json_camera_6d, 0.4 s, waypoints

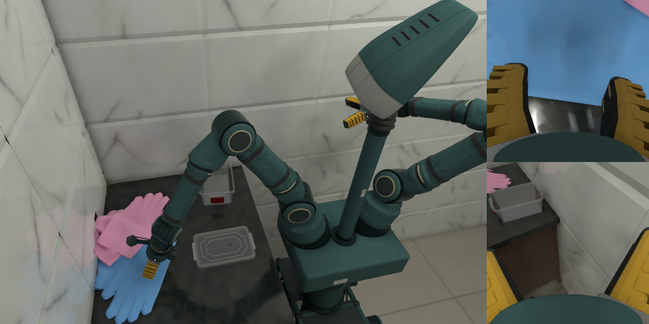R 376 -183 1239, -90 7 44, 25 -74 62, 87. L -288 322 1068, -37 68 64, 12 -64 76, 61. Camera 1003, 1 -76 -65
{"right": {"position": [0.376, -0.183, 1.239], "rotation": [-0.366, -0.670, -0.646, 0.252, -0.740, 0.624], "gripper": 0.087}, "left": {"position": [-0.288, 0.322, 1.068], "rotation": [-0.921, -0.358, -0.154, 0.123, -0.642, 0.757], "gripper": 0.061}}

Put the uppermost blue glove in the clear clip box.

{"right": {"position": [0.376, -0.183, 1.239], "rotation": [-0.366, -0.670, -0.646, 0.253, -0.740, 0.624], "gripper": 0.087}, "left": {"position": [-0.314, 0.355, 1.100], "rotation": [-0.919, -0.361, -0.158, 0.122, -0.641, 0.757], "gripper": 0.060}}
